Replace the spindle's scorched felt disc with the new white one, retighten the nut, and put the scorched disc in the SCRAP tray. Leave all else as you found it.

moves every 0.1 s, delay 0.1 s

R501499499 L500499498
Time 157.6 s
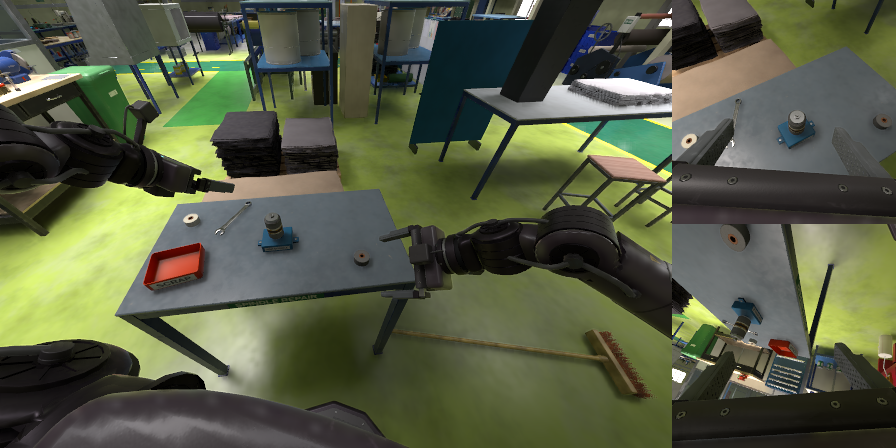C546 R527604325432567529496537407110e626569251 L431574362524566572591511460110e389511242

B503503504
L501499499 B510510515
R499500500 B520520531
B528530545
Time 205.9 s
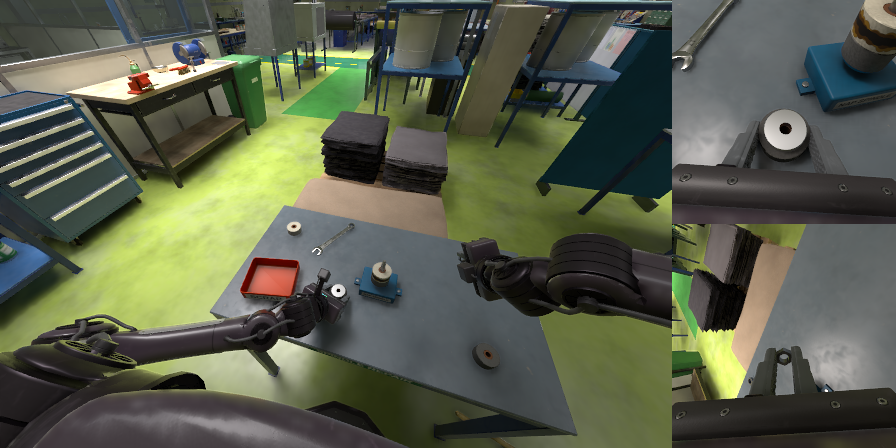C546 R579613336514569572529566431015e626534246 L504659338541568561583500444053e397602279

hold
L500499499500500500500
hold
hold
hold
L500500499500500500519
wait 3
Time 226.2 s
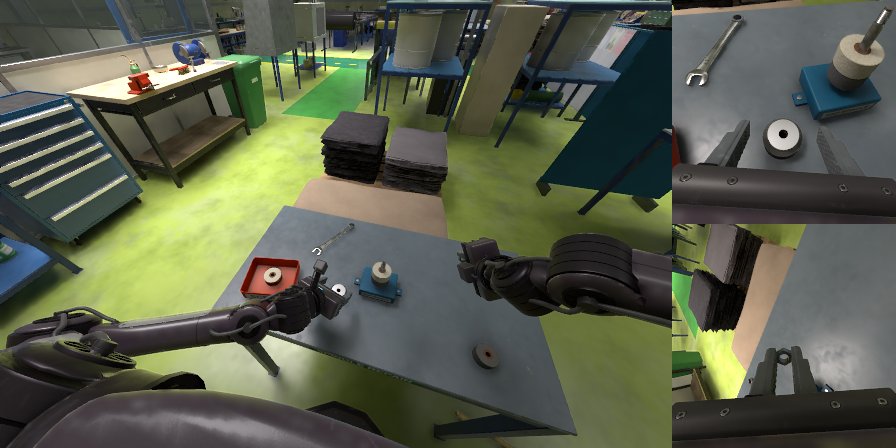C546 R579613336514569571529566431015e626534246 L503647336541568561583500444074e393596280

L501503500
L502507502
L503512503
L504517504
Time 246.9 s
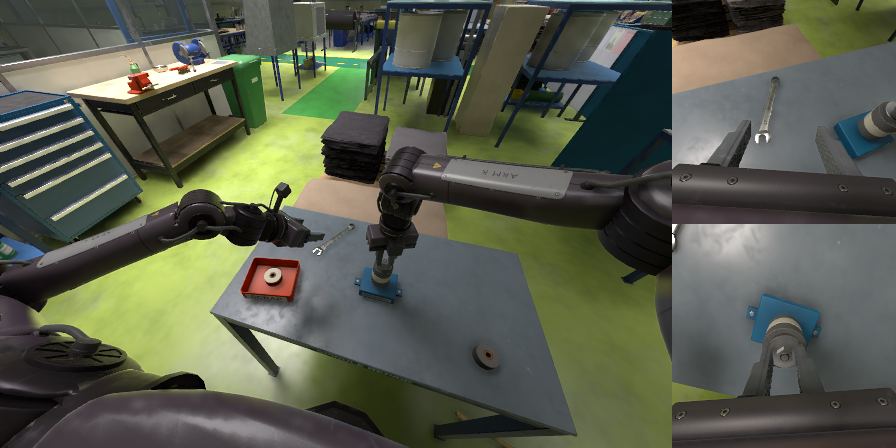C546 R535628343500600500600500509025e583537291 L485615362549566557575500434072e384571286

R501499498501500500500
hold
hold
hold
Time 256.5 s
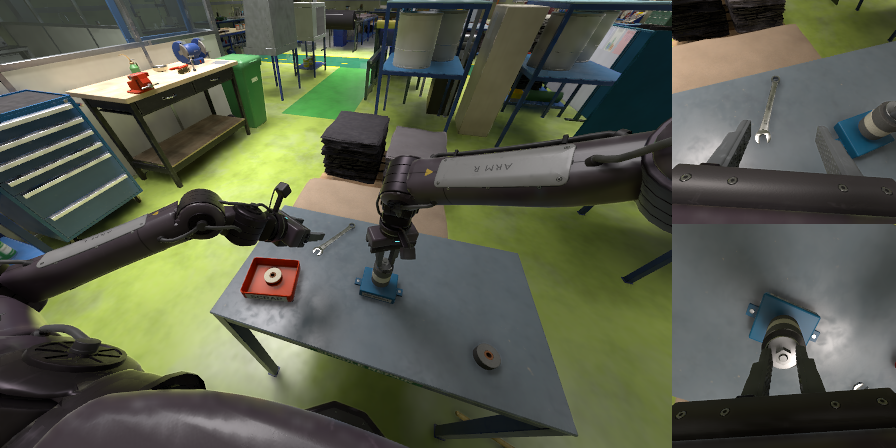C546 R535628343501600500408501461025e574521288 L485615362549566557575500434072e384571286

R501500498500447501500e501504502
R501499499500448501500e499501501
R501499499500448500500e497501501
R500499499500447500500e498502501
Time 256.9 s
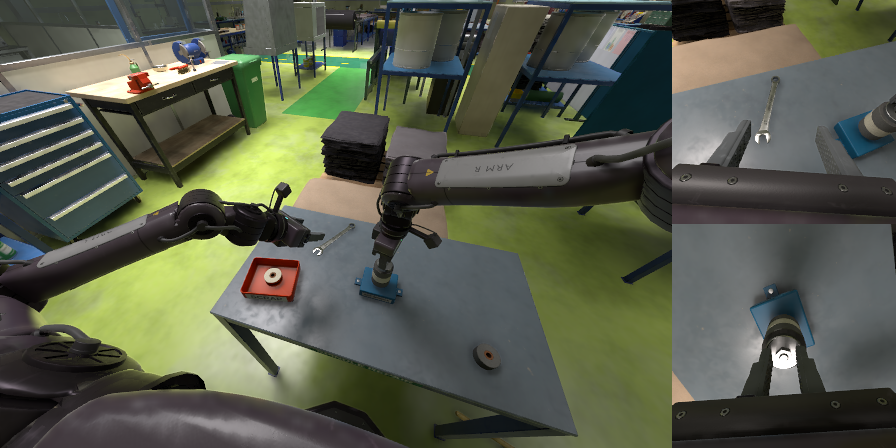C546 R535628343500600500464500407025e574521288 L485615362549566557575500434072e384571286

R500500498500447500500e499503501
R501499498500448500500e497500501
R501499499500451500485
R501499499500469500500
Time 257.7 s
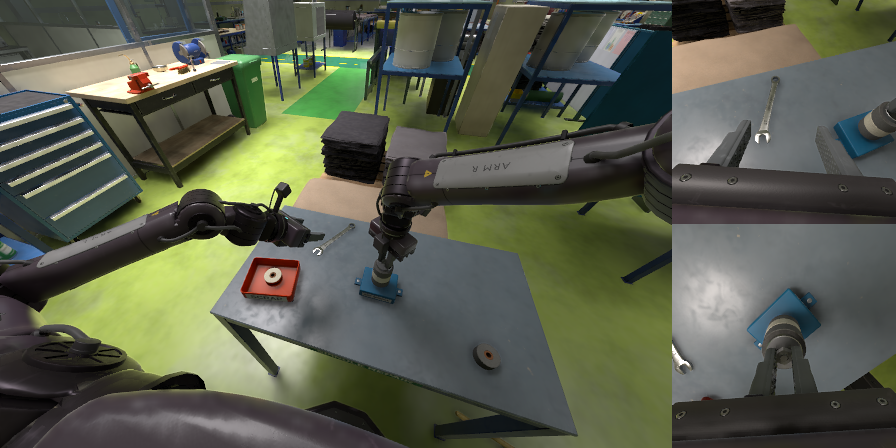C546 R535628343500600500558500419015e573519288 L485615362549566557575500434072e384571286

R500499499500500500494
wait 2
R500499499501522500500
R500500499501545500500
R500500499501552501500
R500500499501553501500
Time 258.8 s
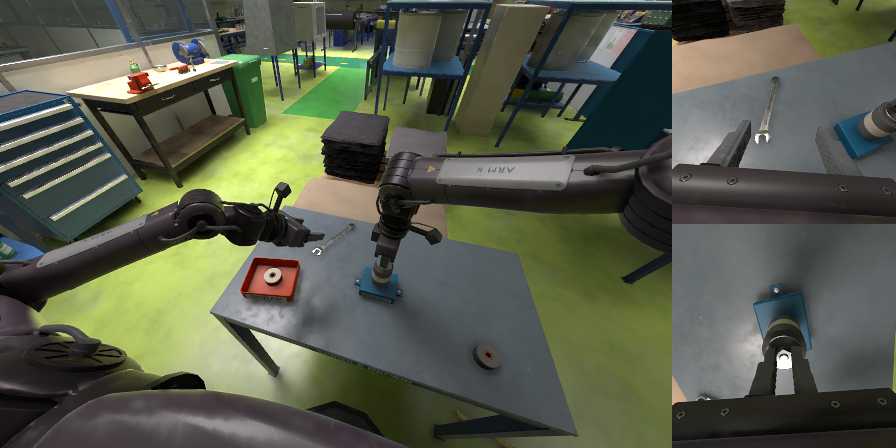C546 R535628343501600500442500419015e580530290 L485615362549566557575500434072e384571286

R500499499501552500500
R500499499500552500500e503511502
R500499499500553500500e499506502
R500499499501553500500e500504501
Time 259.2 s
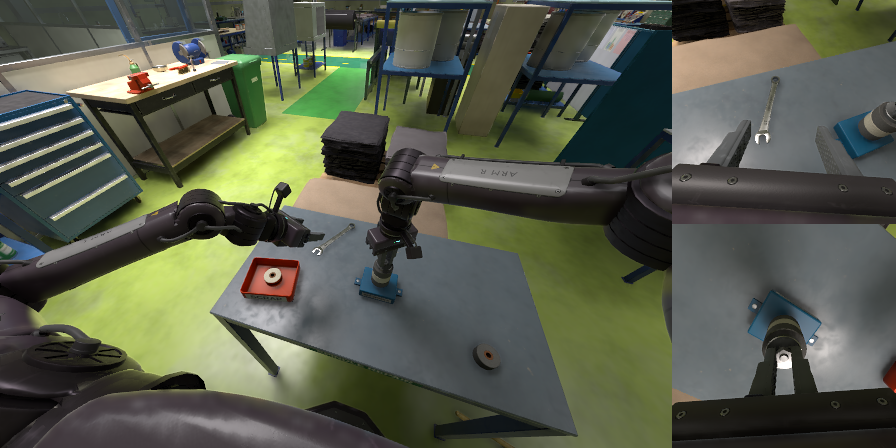C546 R535628343500600500401500485015e582534291 L485615362549566557575500434072e384571286

R500499499501552500500e498501501
R500499499501553500500e499503501
R500500499501553500500e498501501
R500500499500553500500e498501501
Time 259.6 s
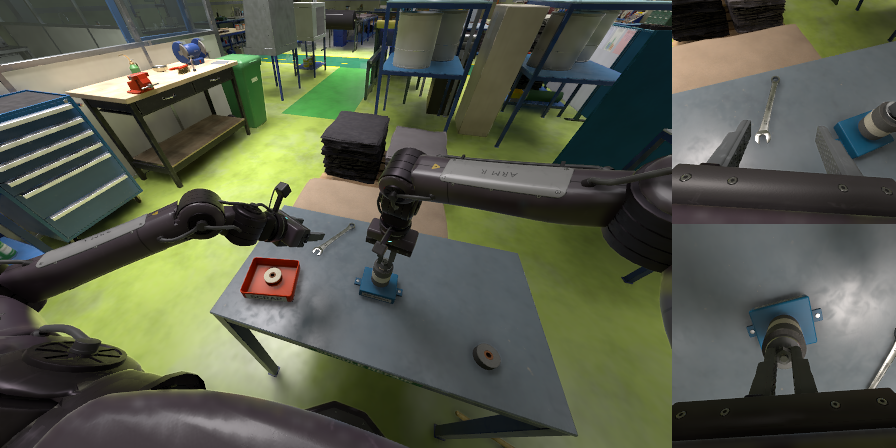C546 R535628343500600500421500561015e582535291 L485615362549566557575500434072e384571286

R500500499500552500500e498501501
R500500499500552500500e497500501
R500500499501553500500e498501501
R500500499501553500500e498501501
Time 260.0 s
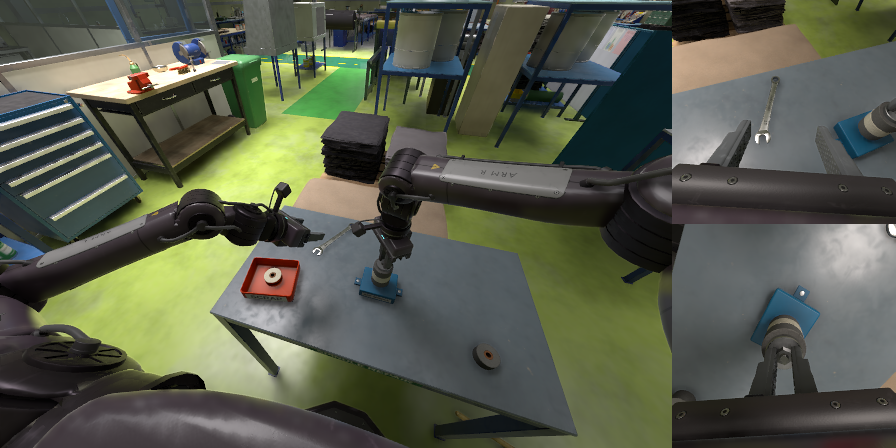C546 R535628343500600500489500599015e582535291 L485615362549566557575500434072e384571287

R500500499500553500500e499503501
R500500499500552500500e499500500
R500500499501552500500e498501501
R500500499501553500500e498501501
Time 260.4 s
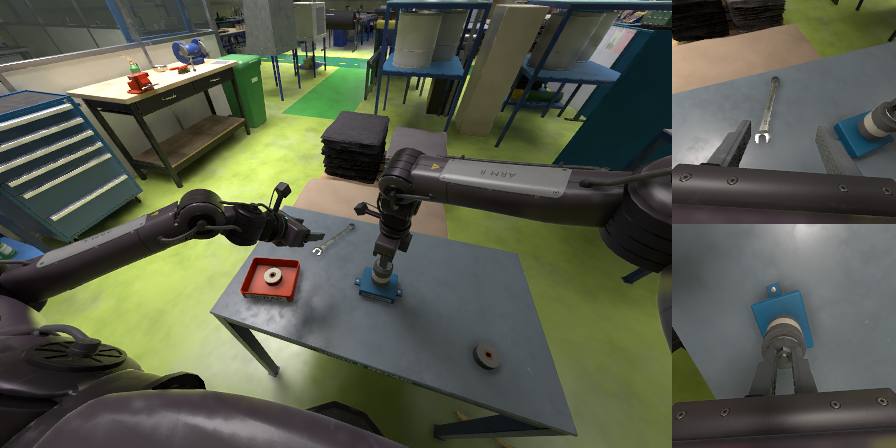C546 R535628343500600500563500577015e582535291 L485615362549566557575500434072e384571286

R500500499501553501500e498500501
R500500499501549501510e499501501
R500499499500531500500
R500499499500512500500
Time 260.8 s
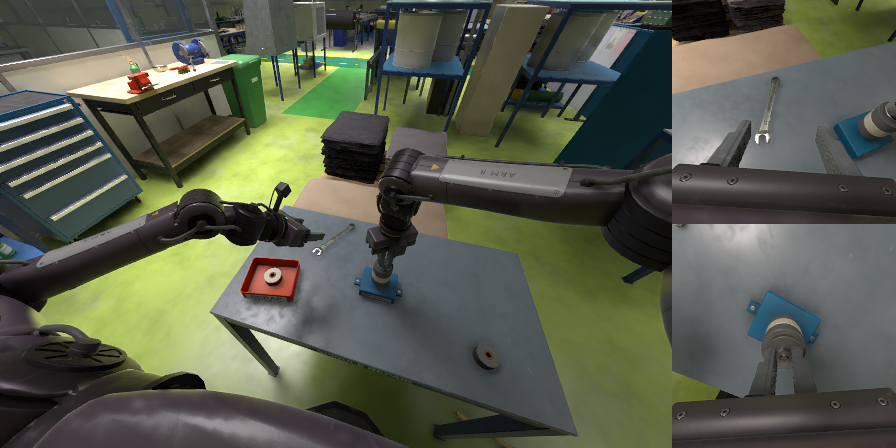C546 R535628343500600500599500514015e582535291 L485615362549566557575500434072e384571286

hold
hold
hold
R501500498
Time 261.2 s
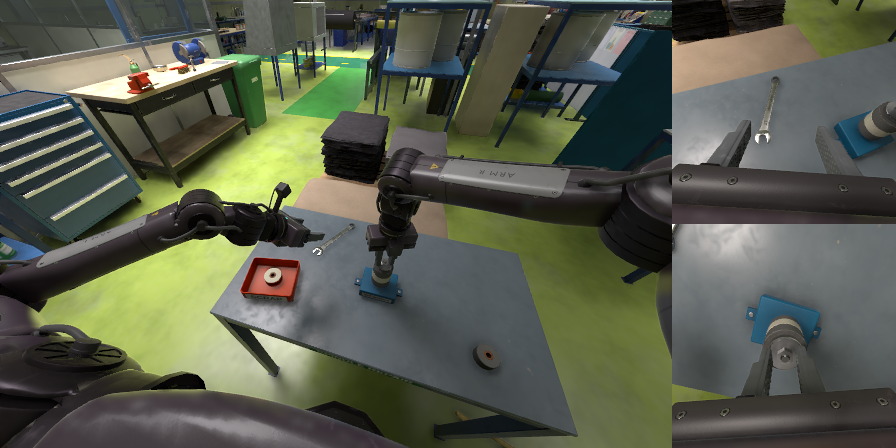C546 R535628343501600500600499509025e582535291 L485615362549566557575500434072e384571286

hold
hold
hold
R501499498500477500500
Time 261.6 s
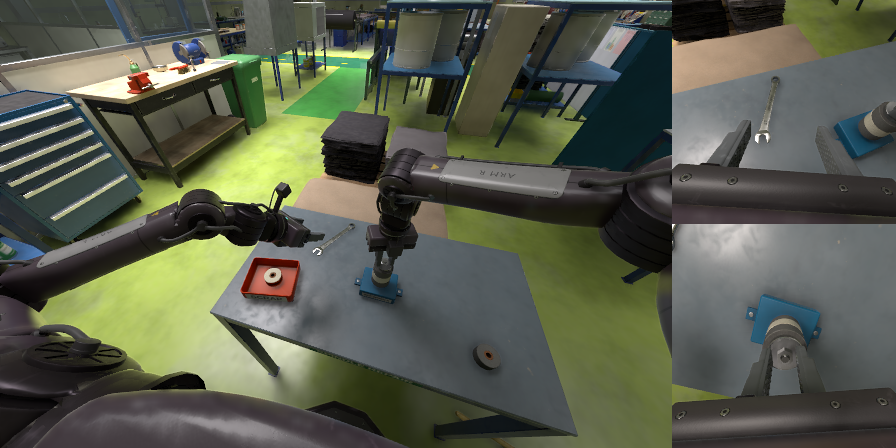C546 R535628343500600500600500509025e582535291 L485615362549566557575500434072e384571286

R501499498500455500500
R501499499500448500500e491487499
R501499499500448500500
R501499498500448500500
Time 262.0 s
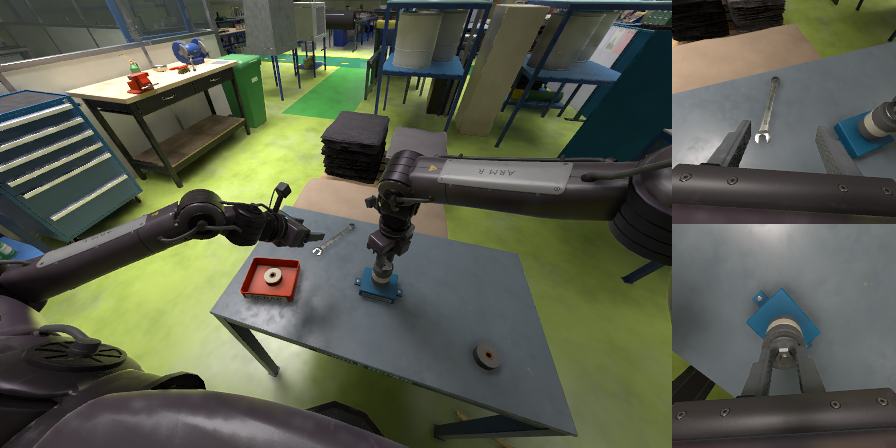C546 R535628343501600500568500574025e580530290 L485615362549566557575500434072e384571286

R500500498500447500500e490486498
R501499499500447500500
R501499499500447500500
R501500498500448500500
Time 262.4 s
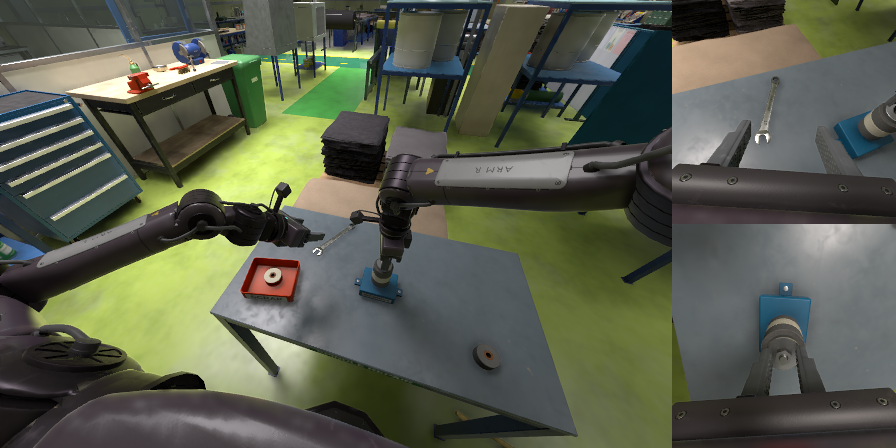C546 R535628343501600500493500600025e576524289 L485615362549566557575500434072e384571286

R501499498500448500500
R501499499500448500500e496499500
R501499499500447500500e501505502
R501499499500447500500e500504502
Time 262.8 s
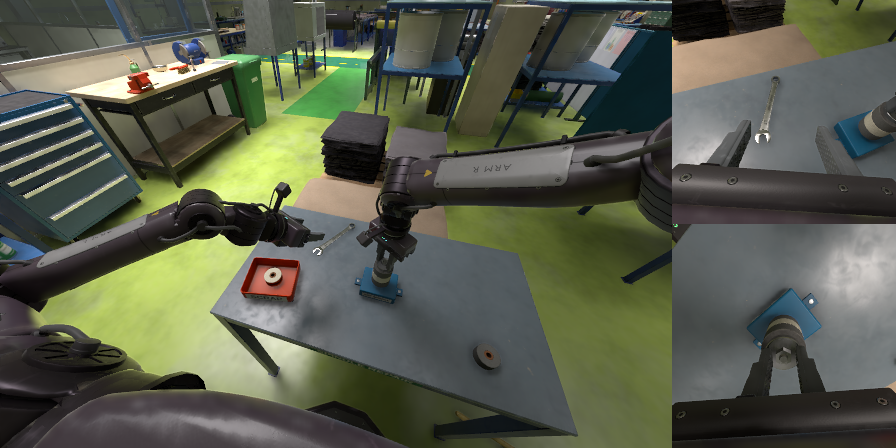C546 R535628343501600500424500564025e575522289 L485615362549566557575500434072e384571286

R501499499500448500500e498501501
R500500498500448500500e498502501
R500500498500447500500e499502501
R501499499500447500500e498501501
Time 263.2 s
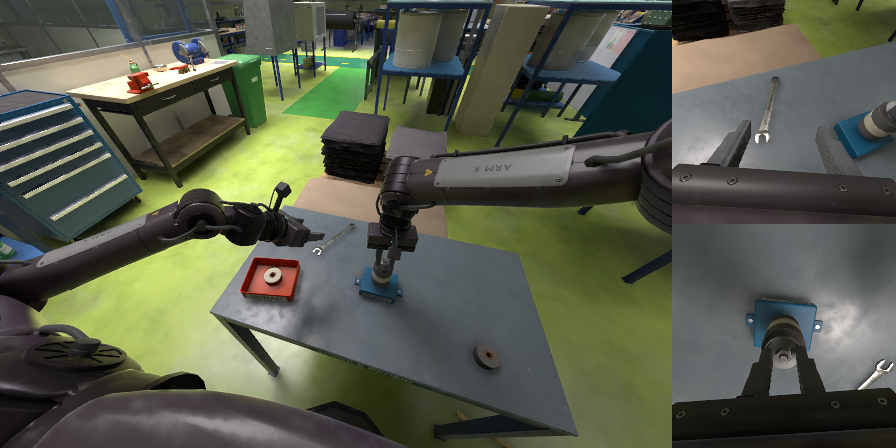C546 R535628343500600500401500490025e575522288 L485614362549566557575500434072e384571286

R501499499500447500500e498501501
R501499499500448500500e498501501
R501499498500448500500e497500501
R500499498500447500500e497500501
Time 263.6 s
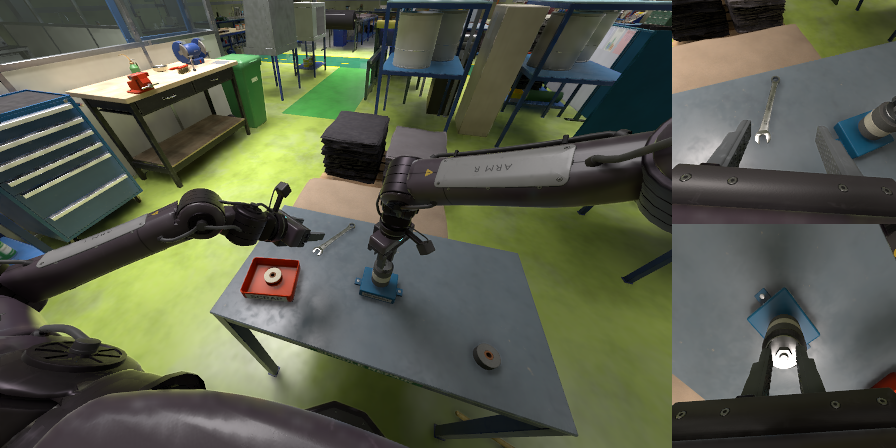C546 R535628343500600500438501422025e575521288 L485614362549566557575500434072e384571286

R500500498500447500500e498502502
R501500499500448500500e499503502
R501499499500448500500e498502501
R501499499500447500500e497501501
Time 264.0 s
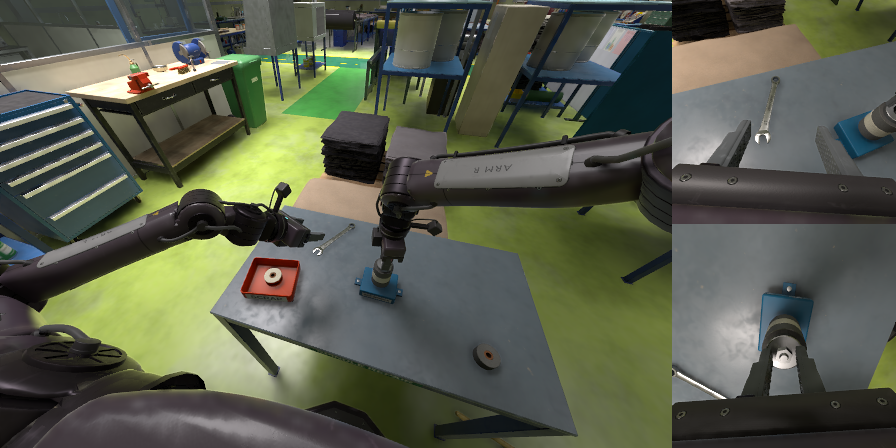C546 R535628343500600501513500401025e575521288 L485615362549566557576500434072e384571286

R501499498500451500475
R500499498500469500500
R500499498500488500500
hold
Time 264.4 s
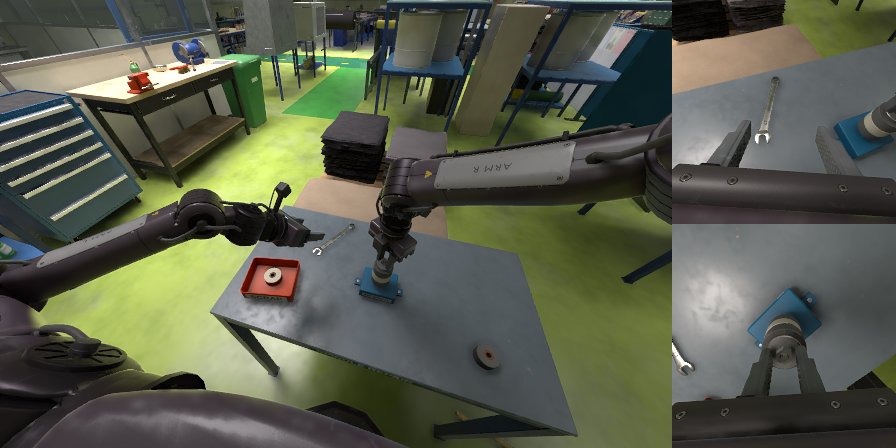C546 R535628343500600500558500419024e573519288 L485615362549566557575500434072e384571286

hold
hold
hold
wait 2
R501500499500520500500
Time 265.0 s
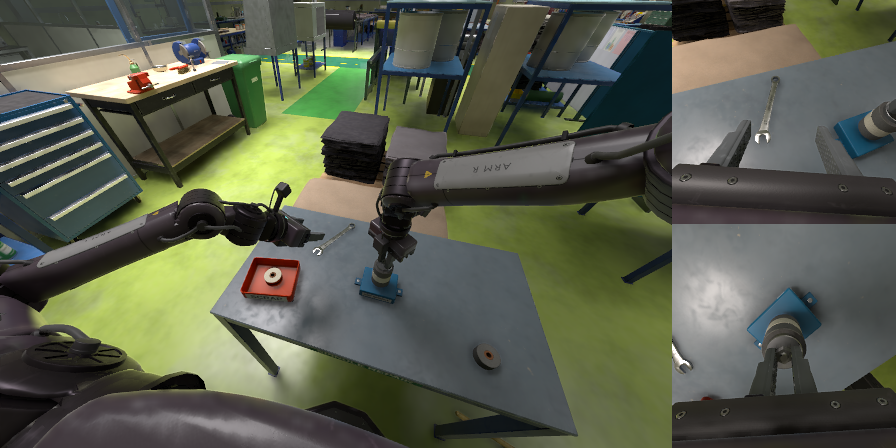C546 R535628343500600500558500419015e573519288 L485615362549566557575500434072e384571286

R501500499500540500500
R501500499500547501500
R501500499500547501500
R501500499500547500500
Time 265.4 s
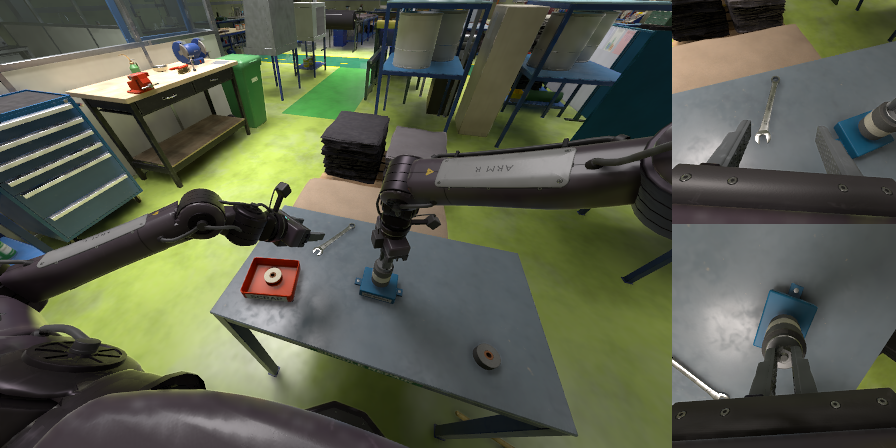C546 R535628343500600500496500400015e577525289 L485615362549566557575500434072e384571286

R501500499500547500500
R501500499500547500500
R501500499500547500500
R500500498501547500500
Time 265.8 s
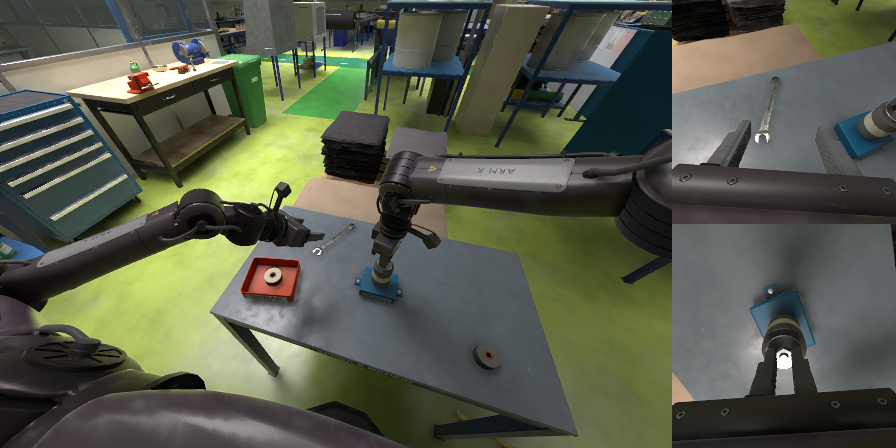C546 R535628343500600500431500427015e581531291 L485615362549566557575500434072e384571286

R500500498501547500500
R500500498500547500500
R500500498500544500500e501508502
R500500498501527500500
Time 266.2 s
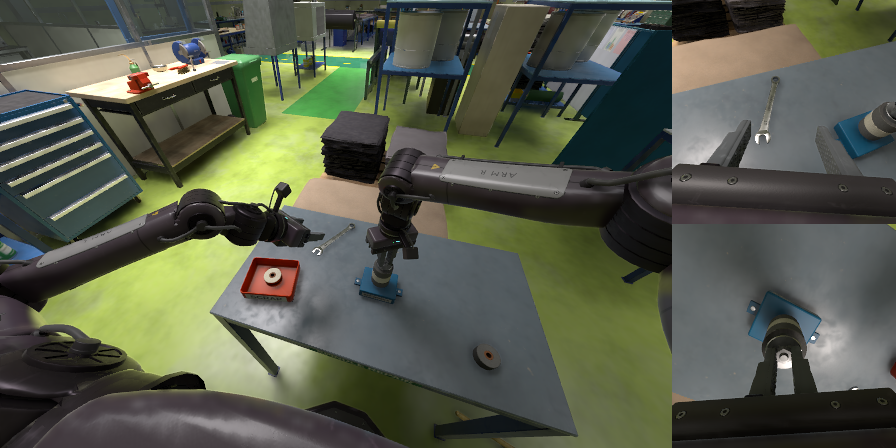C546 R535628343500600500401500489015e583536291 L485615362549566557575500434072e384571286

hold
hold
hold
R500500498500514500500e497501501
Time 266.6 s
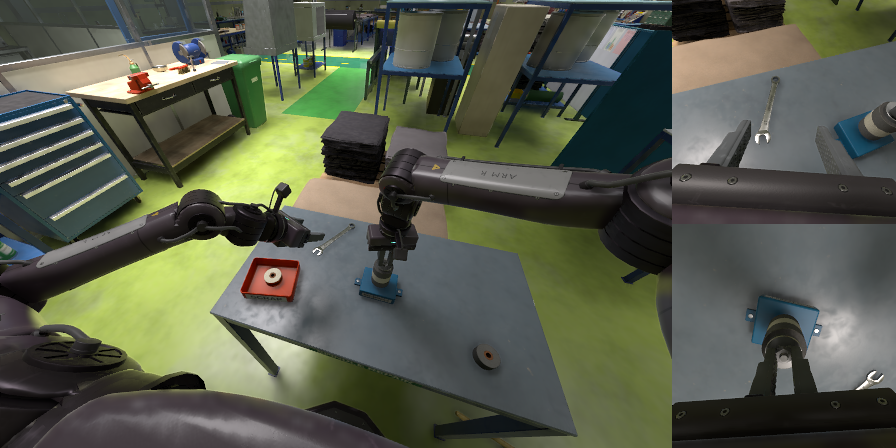C546 R535629343500600500400500497015e583536291 L485615362549566557575500434072e384571286

R500500498500529500500e497498500
R500500498500534500500
R500500498500534500500e498501501
R500500498500534500500e496498501
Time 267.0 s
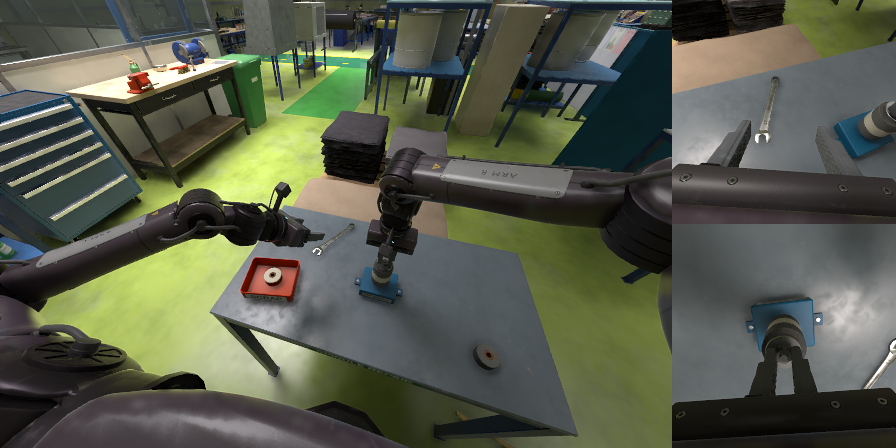C546 R535628343500600500410500544015e583535291 L485615362549566557575500434072e384571286

R499500498500534500500
R499500498500534500500e497500501
R499500498500533500500
R499500498500526500500
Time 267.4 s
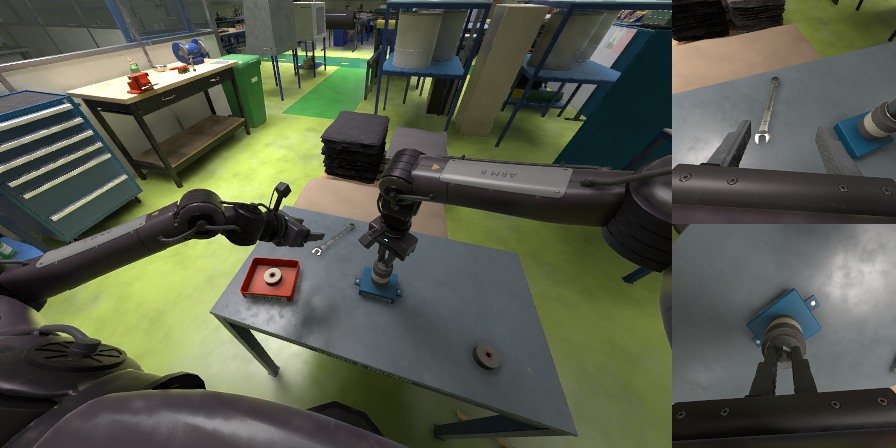C546 R535628343500600500441500581015e582535291 L485615362549566557575500434072e384571286

R500499499500494500500
hold
hold
hold
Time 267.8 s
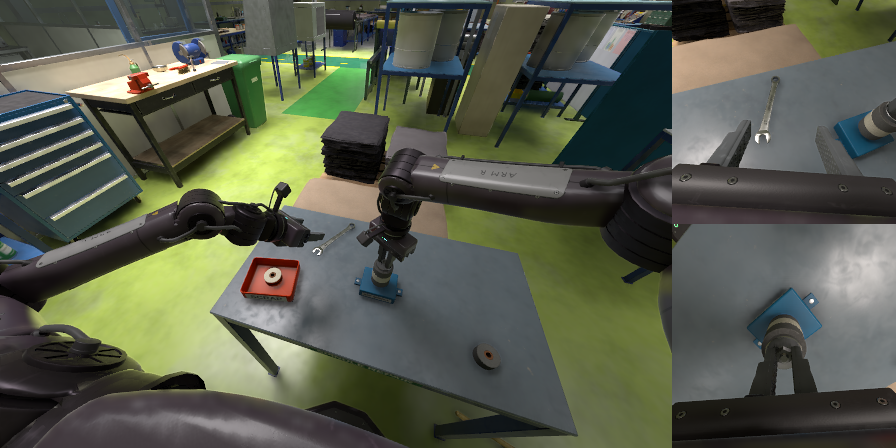C546 R535628343501600500438500579015e582535291 L485615362549566557575500434072e384571286

hold
R500499499500514500500
R500499499500528500500e497500501
R500499499500523500500
R500499499501511500500
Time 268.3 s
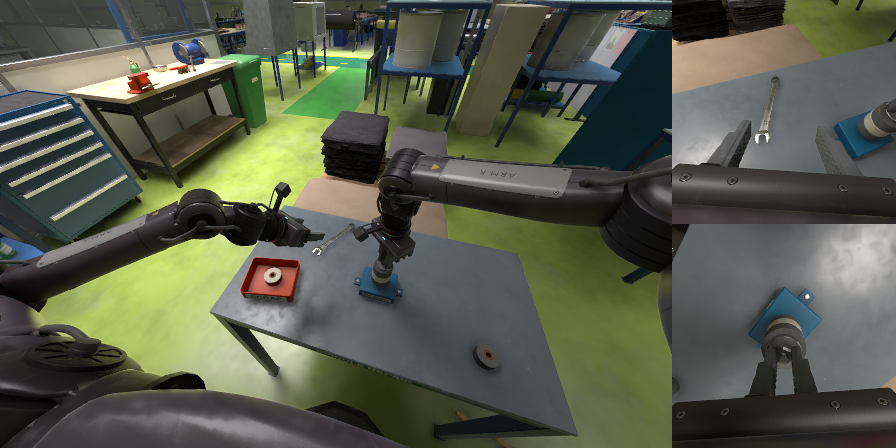C546 R535628343501600500458500591015e582534291 L485615362549566557575500434072e384571286

hold
hold
R500499499500503500519
hold
hold
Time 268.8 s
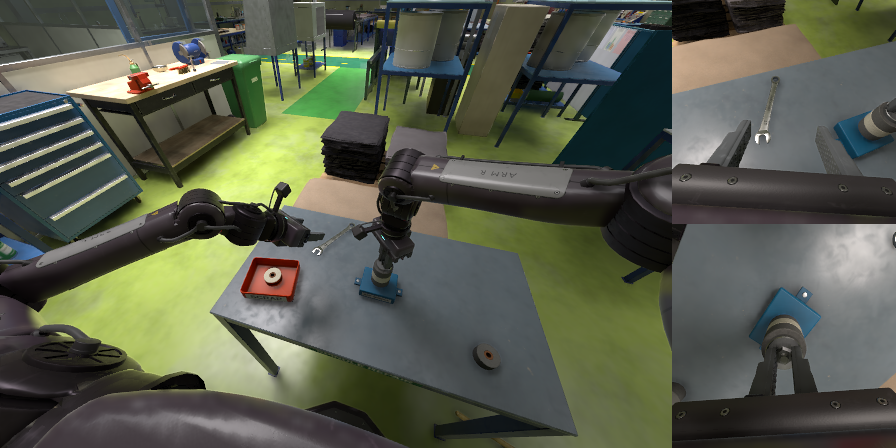C546 R535628343500600500460500592020e582535291 L485615362549566557575500434072e384571286

hold
hold
hold
hold
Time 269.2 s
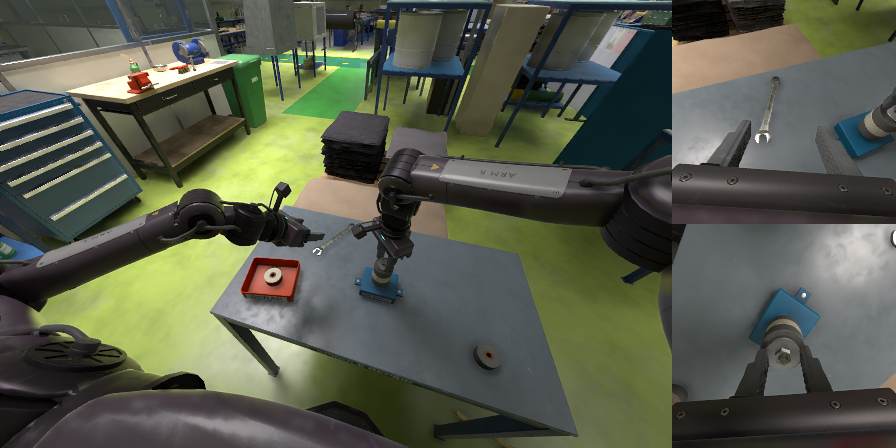C546 R535628343501600500462500593034e582535291 L485615362549566557575500434072e384571286

R501494499502500501500
R501488499504500501540e504491496
R502479498507500501540
R505473495509500502540
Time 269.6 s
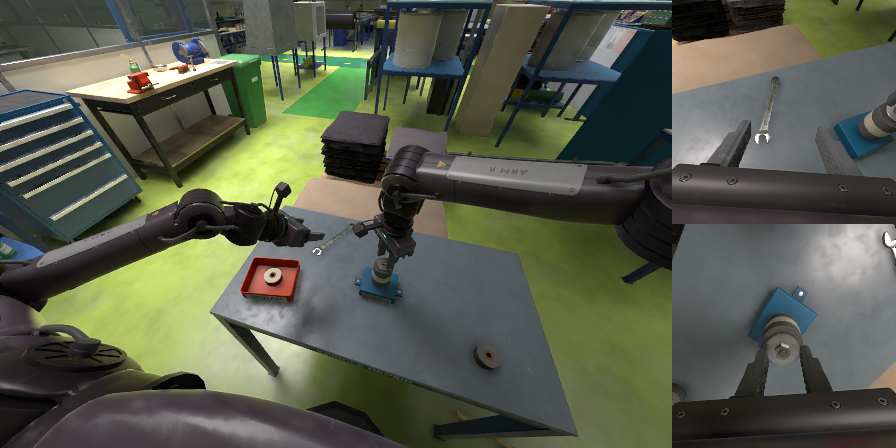C546 R535623343500600506462494592040e586531288 L485615362550566557575500434072e384571286

R513474485511500503540
R521478474513500503540
R527482466514500503540
R528486463514500503500
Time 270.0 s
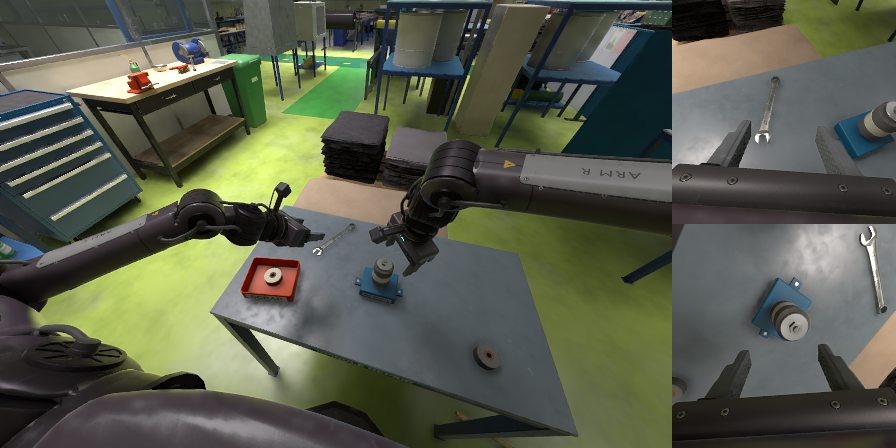C546 R543613334495597525463475589089e605527275 L485615362550566557575500434072e384571286

R525489465512500502500
R521491471510500502500e530502460
R515494480507500501500
R509496487504499501500
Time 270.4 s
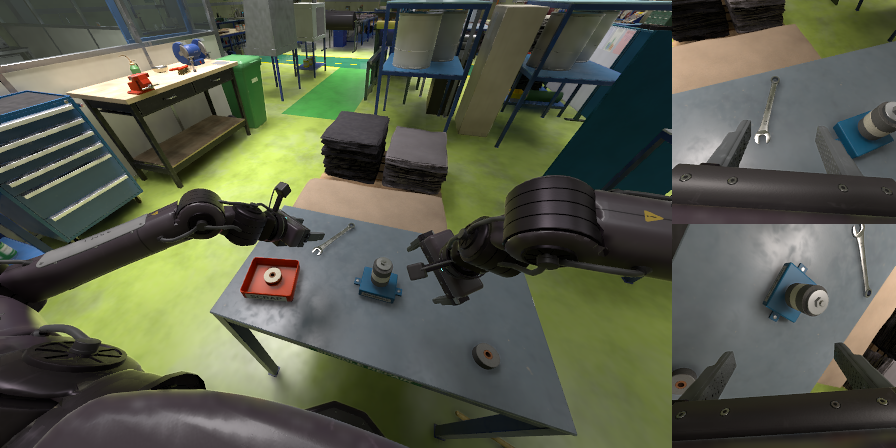C546 R552609322492591540464460584110e619528258 L485614362549566557575500434072e384571287

R504498494
R501499498500500500500
hold
hold
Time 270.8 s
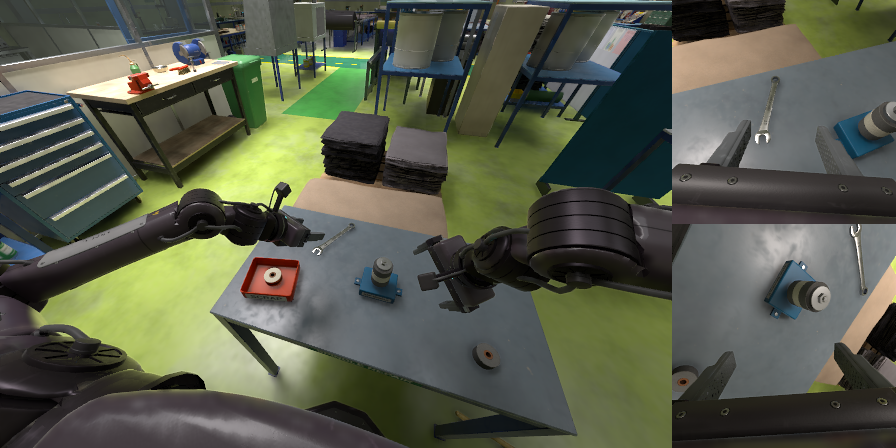C546 R553609321492591542464458583110e621529255 L485615362549566557575500434072e384571287

hold
hold
hold
hold
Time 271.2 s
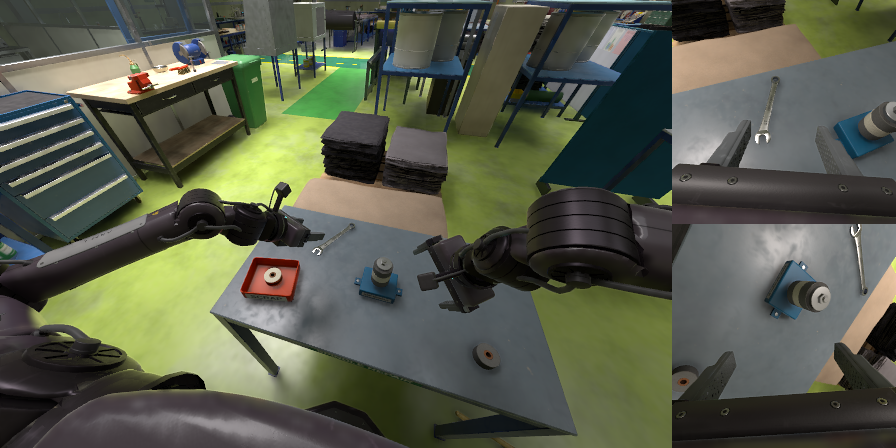C546 R553609321492591542464458584110e621529255 L485615362549566557575500434072e384571287

hold
hold
hold
hold
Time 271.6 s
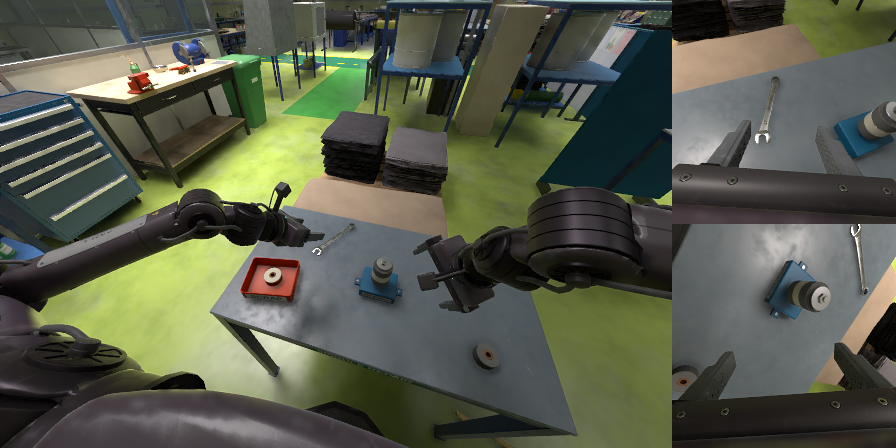C546 R553609321492591541464458584110e621529255 L485615362549566557575500434072e384571287

done
